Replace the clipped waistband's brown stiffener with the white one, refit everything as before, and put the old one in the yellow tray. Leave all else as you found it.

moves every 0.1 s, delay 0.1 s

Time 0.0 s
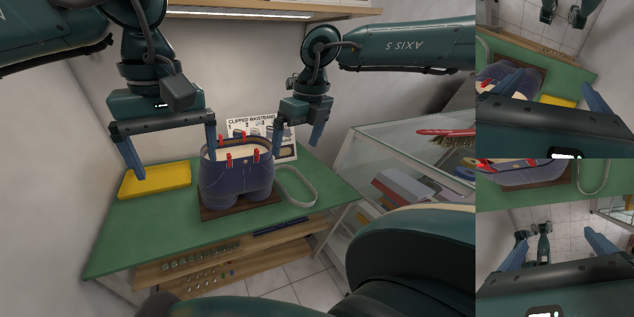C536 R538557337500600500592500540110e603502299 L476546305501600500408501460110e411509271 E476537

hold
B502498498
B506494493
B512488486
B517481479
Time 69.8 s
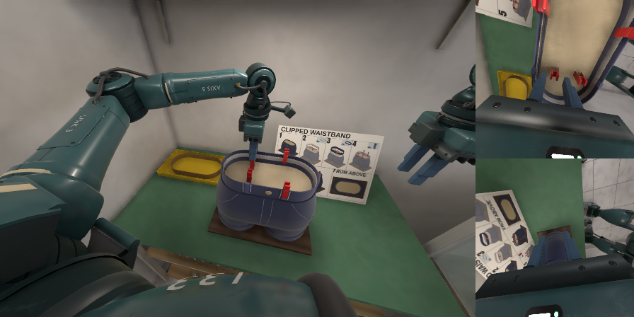C540 R597566313499600498479498402032e619510241 L514579348501600500478500402032e440530334 E525540

L500514500
L500513500499500500468
L500509500
L500504501
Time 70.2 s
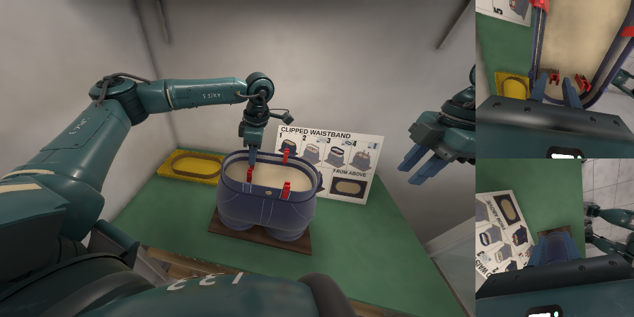C540 R597566313499600498479498402032e619510241 L514584348501600499478500403026e440532334 E525540

hold
hold
L500493501
L501485503
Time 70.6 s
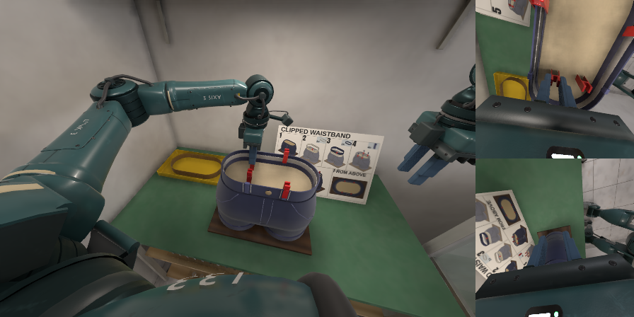C540 R597565313499600498479498402032e619510241 L514585348501600499478499403016e440533335 E525540

L502475505
L502471507
L503476513e508486499
L504485519
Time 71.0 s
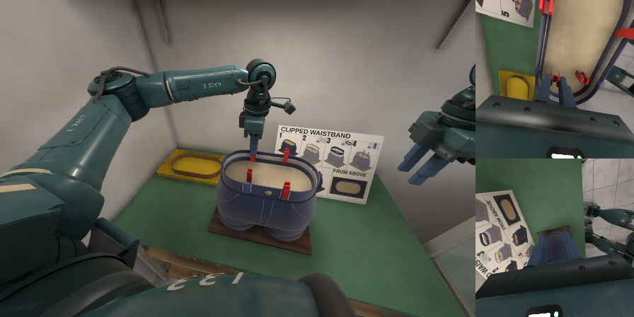C540 R597566313499600498479498402032e619510241 L514577350501600499478500402016e441529334 E525540

L504494520501500500500
L504500517
L502503510
L501503504
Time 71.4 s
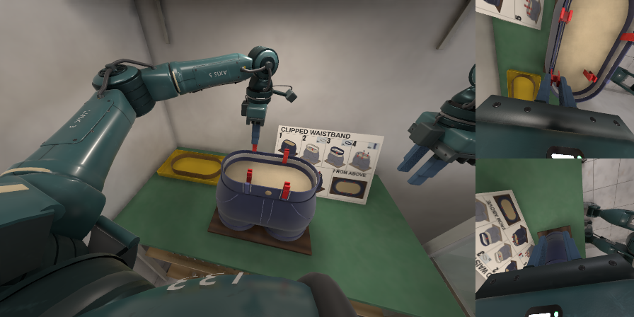C540 R597566313499600498479498402032e619510241 L516572357501600500478500403016e445527334 E525540

hold
hold
hold
L500508499
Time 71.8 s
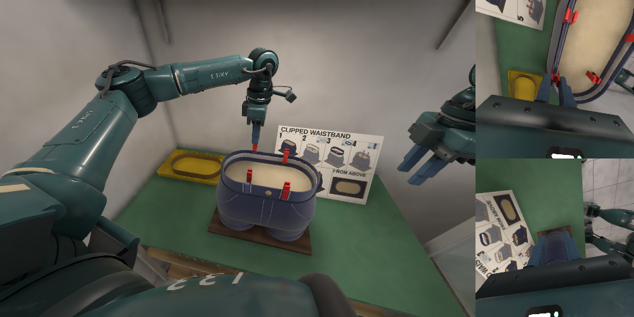C540 R597566313499600498479498402032e619510241 L516573359501600500478500403016e445527334 E525540

L500516499500501500500
L500519499
L500518499
L500517499
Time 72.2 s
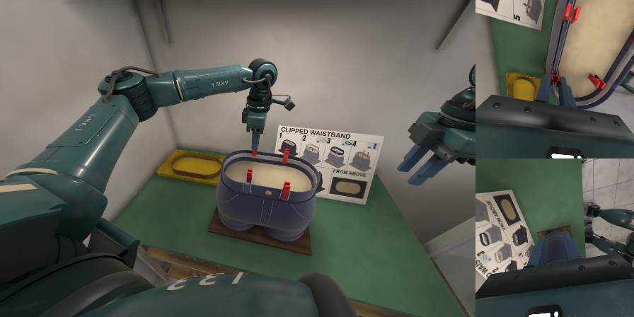C540 R597566313499600498479498402032e619510241 L516579359501600500477500403016e445530335 E525540

L500516499
L501514500
hold
L500508500
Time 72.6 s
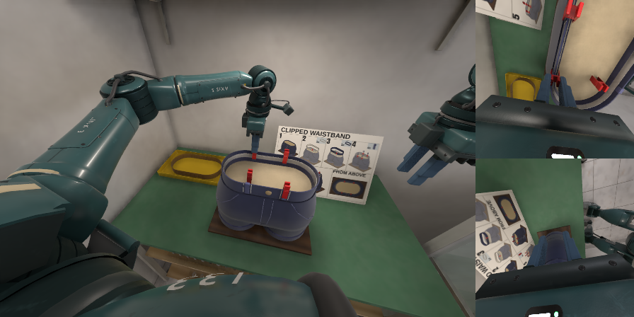C540 R597566313499600499479499402032e619510242 L517582359501600501477501403016e445531336 E525540

L500501500
L501500500
hold
hold
